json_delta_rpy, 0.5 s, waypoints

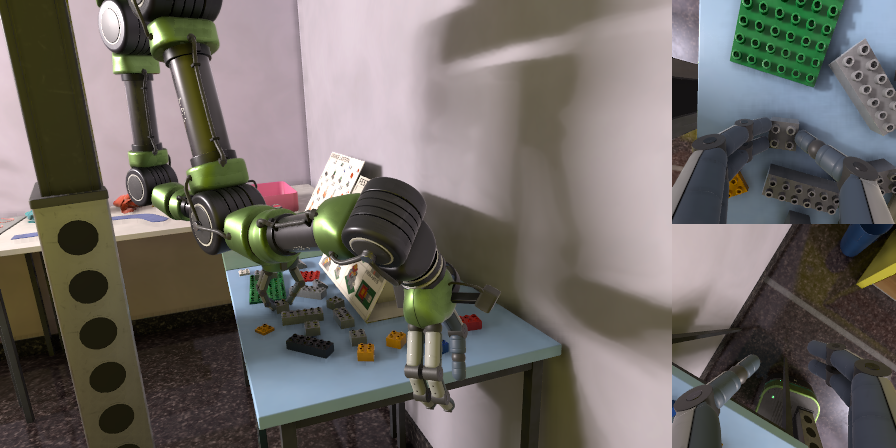R 248 -652 142, 7 -19 -98, -90 -43 1, 52, tips 0 -35 145, 12 34 146, -12 34 146. L 276 -46 27, -1 12 -99, 99 -15 -3, 25, tips 0 20 144, 12 -22 146, -12 -22 147. Base. Camera -111 -1032 492, 47 84 -26, 86 -50 -6

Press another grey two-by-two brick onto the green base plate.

{"right": {"position": {"x": 0.0, "y": 0.1, "z": 0.0}, "thumb": {"thumb_x": 0.0, "thumb_y": 0.0, "thumb_z": -0.2}, "index": {"index_x": 0.0, "index_y": 0.6, "index_z": 0.0}, "middle": {"middle_x": 0.0, "middle_y": 0.5, "middle_z": 0.1}}, "left": {"position": {"x": 4.8, "y": 20.0, "z": 39.4}, "rotation": {"roll": 0.1, "pitch": 0.2, "yaw": -1.8}, "grip": 0.00, "thumb": {"thumb_x": 0.0, "thumb_y": -23.1, "thumb_z": -8.7}, "index": {"index_x": 0.0, "index_y": 22.2, "index_z": -7.5}, "middle": {"middle_x": 0.0, "middle_y": 22.2, "middle_z": -7.6}}}
